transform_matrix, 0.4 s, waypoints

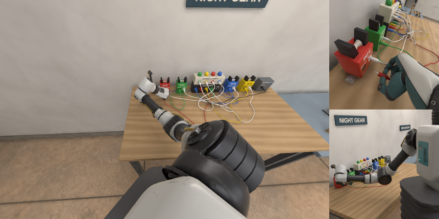R 451 -563 35, 27 -28 -92, -74 -67 -2, 1, tips 20 34 106, 19 56 108, 6 45 63, -10 43 56, -22 42 51. Base. Head -51 49. Camera 50 -66 627, 40 -51 -76, -78 -62 1
matrix: 0.611 -0.743 0.275 0.451 -0.689 -0.669 -0.278 -0.563 0.390 -0.020 -0.921 0.035; gripper: 0.001; thumb: 0.020 0.034 0.106; index: 0.019 0.056 0.108; middle: 0.006 0.045 0.063; ring: -0.010 0.043 0.056; little: -0.022 0.042 0.051
base: 0.000 0.000 0.000
head: -0.898 0.849

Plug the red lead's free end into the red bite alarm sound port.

matrix: 0.619 -0.743 0.254 0.453 -0.700 -0.669 -0.252 -0.567 0.357 -0.022 -0.934 0.034; gripper: 0.000; thumb: 0.021 0.041 0.103; index: 0.020 0.052 0.106; middle: 0.006 0.044 0.063; ring: -0.010 0.043 0.055; little: -0.021 0.042 0.051
